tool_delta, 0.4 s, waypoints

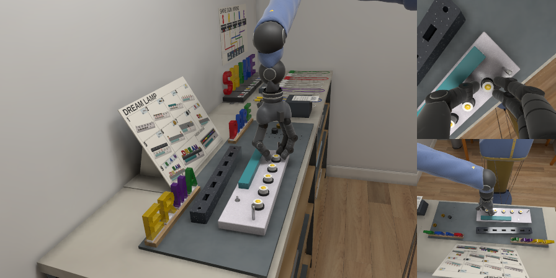R 173 470 951, 2 100 -1, 94 -2 33, 27, tips 0 -25 176, 15 24 178, -15 23 178. Base. Camera 1392, -3 39 92, 100 9 0

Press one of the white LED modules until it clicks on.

R500501491500500500499t500500500i500500500m500500500 B500500500
